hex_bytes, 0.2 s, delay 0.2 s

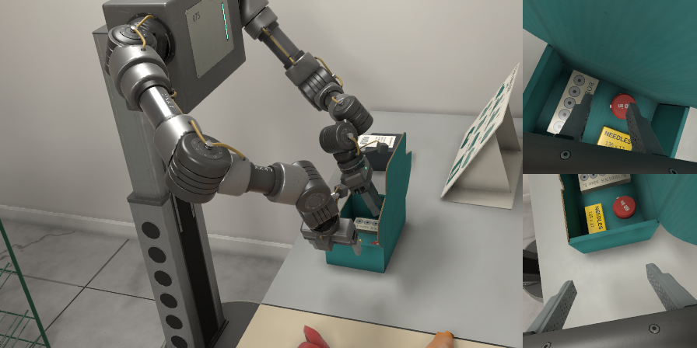R 68 908 1212, 20 87 46, 92 0 -39, 90. L 187 920 1385, 40 90 -19, -24 -10 -97, 44. Base. Camera 1031, -6 49 87, 99 12 0

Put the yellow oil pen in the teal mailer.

8008008008008008002EC7C55A47387E089B5EA99F800800800
